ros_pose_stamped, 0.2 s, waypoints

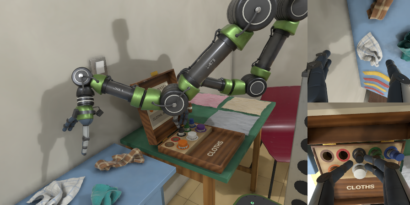R 410 203 875, 3 -2 -100, 17 -98 2, 25, tips 0 -22 145, 12 21 147, -12 21 146. L 532 686 973, 33 34 -88, -94 6 -33, 126, tips 0 75 145, 12 -74 147, -12 -74 147. Base. Camera -220 948 1357, 69 -63 -34, -70 -71 -10
right_pose: {position: {x: 0.4096, y: 0.2030, z: 0.8755}, orientation: {x: 0.996, y: 0.086, z: 0.012, w: 0.011}}
right_gripper: {position: 0.0254}
right_thumb: {thumb_x: 0.0000, thumb_y: -0.0219, thumb_z: 0.1454}
right_index: {index_x: 0.0115, index_y: 0.0206, index_z: 0.1465}
right_middle: {middle_x: -0.0115, middle_y: 0.0206, middle_z: 0.1463}
left_pose: {position: {x: 0.5321, y: 0.6860, z: 0.9728}, orientation: {x: -0.685, y: 0.686, z: 0.004, w: 0.247}}
left_gripper: {position: 0.1261}
left_thumb: {thumb_x: 0.0000, thumb_y: 0.0752, thumb_z: 0.1454}
left_index: {index_x: 0.0115, index_y: -0.0741, index_z: 0.1465}
left_middle: {middle_x: -0.0115, middle_y: -0.0741, middle_z: 0.1465}
base: {forward: 0.0000, left: 0.0000, turn_left: 0.000}

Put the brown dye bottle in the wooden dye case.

right_pose: {position: {x: 0.4096, y: 0.2027, z: 0.8793}, orientation: {x: 0.996, y: 0.086, z: 0.011, w: 0.012}}
right_gripper: {position: 0.0253}
right_thumb: {thumb_x: 0.0000, thumb_y: -0.0214, thumb_z: 0.1453}
right_index: {index_x: 0.0115, index_y: 0.0207, index_z: 0.1464}
right_middle: {middle_x: -0.0115, middle_y: 0.0199, middle_z: 0.1463}
left_pose: {position: {x: 0.5321, y: 0.6860, z: 0.9728}, orientation: {x: -0.685, y: 0.686, z: 0.004, w: 0.248}}
